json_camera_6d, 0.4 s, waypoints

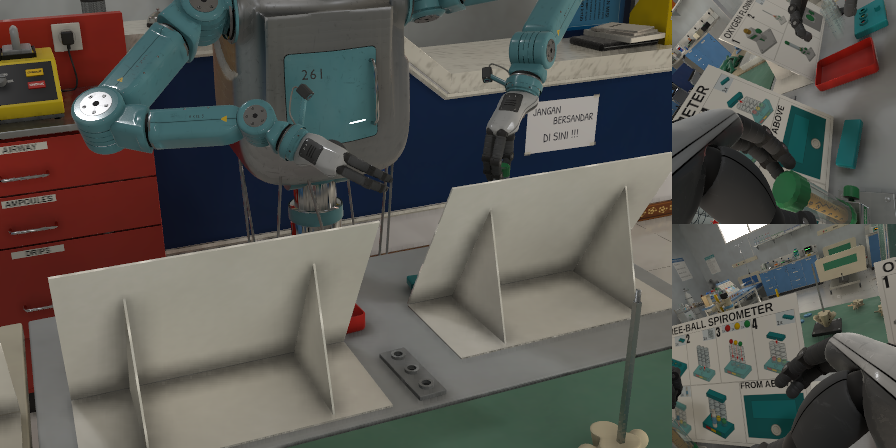R 68 -83 1439, 84 34 41, 29 35 -89, 58, tips 15 10 124, 24 83 125, 6 83 125. L 294 -97 1501, 3 92 38, 49 -35 80, 43, tips 15 -18 124, 24 -76 125, 7 -76 125. Base. Camera 684, -3 -93 -38
{"right": {"position": [0.068, -0.083, 1.439], "rotation": [0.450, -0.870, -0.200, 0.292, 0.355, -0.888], "gripper": 0.058, "thumb": [0.015, 0.010, 0.124], "index": [0.024, 0.083, 0.125], "middle": [0.006, 0.083, 0.125]}, "left": {"position": [0.294, -0.097, 1.501], "rotation": [-0.873, -0.161, 0.460, 0.487, -0.348, 0.801], "gripper": 0.043, "thumb": [0.015, -0.018, 0.124], "index": [0.024, -0.076, 0.125], "middle": [0.007, -0.076, 0.125]}, "base": [0.000, 0.000, 0.000]}

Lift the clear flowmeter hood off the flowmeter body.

{"right": {"position": [0.068, -0.084, 1.438], "rotation": [0.451, -0.870, -0.200, 0.291, 0.355, -0.888], "gripper": 0.058, "thumb": [0.015, 0.010, 0.124], "index": [0.024, 0.083, 0.125], "middle": [0.006, 0.084, 0.125]}, "left": {"position": [0.294, -0.097, 1.501], "rotation": [-0.535, -0.305, 0.788, 0.844, -0.229, 0.485], "gripper": 0.043, "thumb": [0.015, -0.018, 0.124], "index": [0.023, -0.075, 0.125], "middle": [0.007, -0.076, 0.125]}, "base": [0.000, 0.000, 0.000]}
